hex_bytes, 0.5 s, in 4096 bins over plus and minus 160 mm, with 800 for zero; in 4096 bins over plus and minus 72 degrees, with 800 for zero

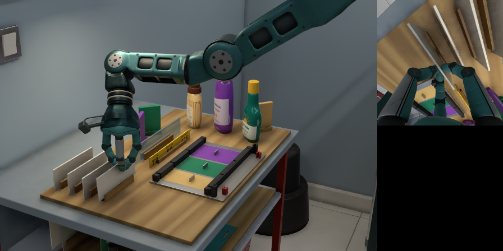R -162 583 1154, 0 100 0, -3 0 100, 0, tips 0 -7 151, 10 6 151, -6 3 152. Base. Camera 1519, 0 38 92, 100 0 0

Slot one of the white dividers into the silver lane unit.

6C57EB62378E7CF93AFFF800800800800800800800800800800800800
